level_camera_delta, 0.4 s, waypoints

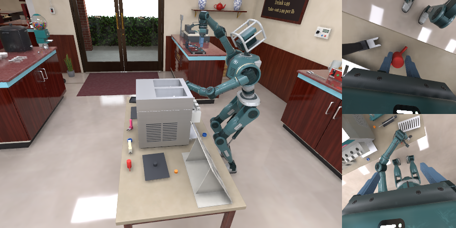R 257 333 1668, 0 100 0, 5 0 100, 110. L 211 910 1713, 21 98 4, 26 -1 -97, 35. Base. Camera 944, 2 52 86, 100 -3 0

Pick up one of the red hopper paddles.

L500500500500500500466
